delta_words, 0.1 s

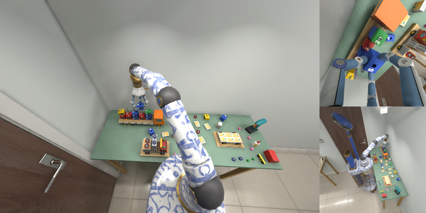R -142 577 524, 0 98 -20, 3 -20 -98, 38, tips 0 -22 143, 26 10 145, -28 12 146. Base. Camera 799, 0 75 66, 100 0 0

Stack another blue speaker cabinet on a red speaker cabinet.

R down 4 tipaway 0 close 15t500502499i482497494m518496494 B500500500
